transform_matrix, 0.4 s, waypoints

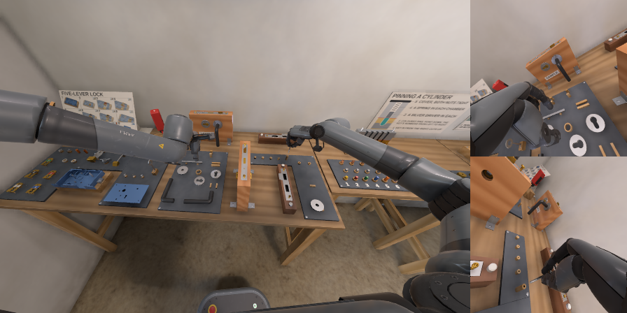R 690 -324 111, 27 -2 -96, 70 70 18, 0, tips 17 40 124, 24 54 125, 6 44 67, -13 41 60. L 608 120 164, 0 0 -100, -99 -12 0, 25, tips 17 -18 123, 26 -75 125, 6 -44 74, -13 -40 67. Base. Camera 132 -6 614, 70 -5 -71, -7 -100 0
right matrix: -0.665 0.697 0.267 0.690 0.718 0.695 -0.024 -0.324 -0.203 0.176 -0.963 0.111; gripper: 0.000; thumb: 0.017 0.040 0.124; index: 0.024 0.054 0.125; middle: 0.006 0.044 0.067; ring: -0.013 0.041 0.060
left matrix: 0.119 -0.993 0.002 0.608 -0.993 -0.119 0.001 0.120 0.000 -0.002 -1.000 0.164; gripper: 0.025; thumb: 0.017 -0.018 0.123; index: 0.026 -0.075 0.125; middle: 0.006 -0.044 0.074; ring: -0.013 -0.040 0.067
base: 0.000 0.000 0.000

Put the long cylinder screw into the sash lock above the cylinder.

right matrix: -0.818 0.511 0.266 0.632 0.539 0.841 0.042 -0.245 -0.202 0.178 -0.963 0.168; thumb: 0.019 0.046 0.122; index: 0.024 0.048 0.122; ring: -0.013 0.042 0.059
left matrix: 0.119 -0.993 0.003 0.608 -0.993 -0.119 0.000 0.120 0.000 -0.003 -1.000 0.164; gripper: 0.026; middle: 0.006 -0.044 0.075
